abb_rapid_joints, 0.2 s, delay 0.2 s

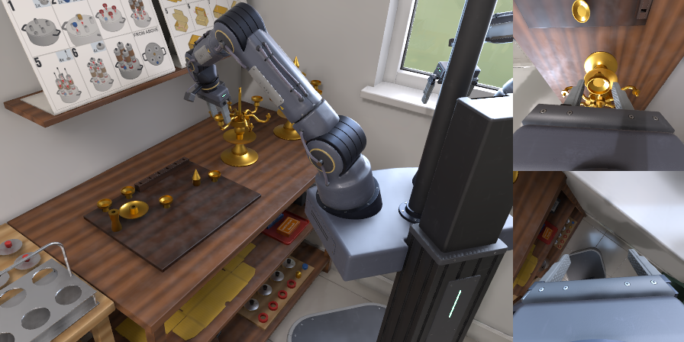R joints -9 -17 -5 130 -30 56 26, 307 -271 304, 25 -5 -97, -17 -99 0, 110. L joints 34 34 12 79 -7 57 -81, 529 387 204, 18 -29 -94, 85 52 0, 52. Torso joints 540. Base. Camera -704 604 799, 81 -23 -54, -25 -97 3
T_ROB_R: MoveAbsJ [-9.4,-16.8,-5.3,130.4,-30.2,55.8,26.3], vmax, fine, tool0;
T_ROB_R: g_MoveTo 110.0;
T_ROB_L: MoveAbsJ [33.6,33.7,12.4,79.0,-6.7,57.2,-81.0], vmax, fine, tool0;
T_ROB_L: g_MoveTo 51.6;
Set_torso [539.5];
Set_base [0.0,0.0,0.0];

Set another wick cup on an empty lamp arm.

T_ROB_L: MoveAbsJ [33.8,32.2,12.6,78.4,-6.3,59.4,-81.3], vmax, fine, tool0;
